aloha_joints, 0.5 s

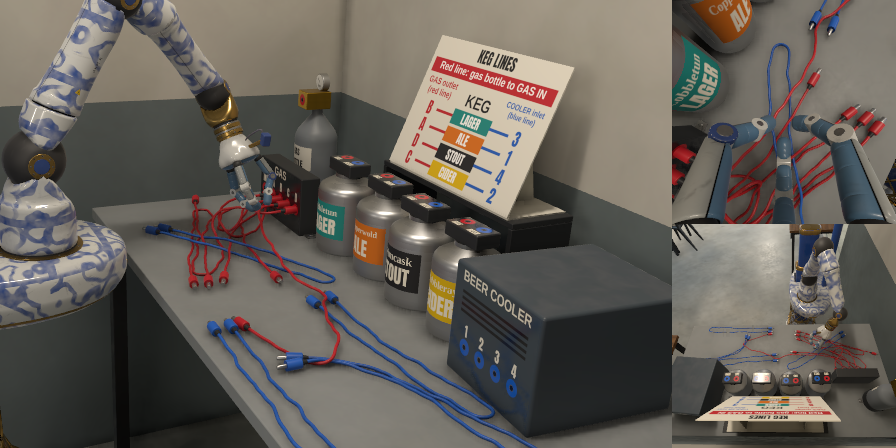R joints -4 23 16 115 129 -48 58, 514 13 892, 26 -43 -87, -96 -1 -28, 22, tips 0 -19 146, 16 9 147, -17 9 147. Torso joints 466. Base. Camera -203 -1610 1478, 46 82 -33, 88 -47 6
[-0.067, 0.401, 0.276, 2.010, 2.253, -0.836, 1.019, 0.16, 0.000, -0.019, 0.146, 0.016, 0.009, 0.147, -0.017, 0.009, 0.147, 0.466, 0.000, 0.000, 0.000]

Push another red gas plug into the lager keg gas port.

[0.148, 0.540, 0.271, 1.841, 2.457, -0.973, 0.613, 0.16, 0.000, -0.019, 0.146, 0.017, 0.010, 0.147, -0.017, 0.010, 0.147, 0.466, 0.000, 0.000, 0.000]
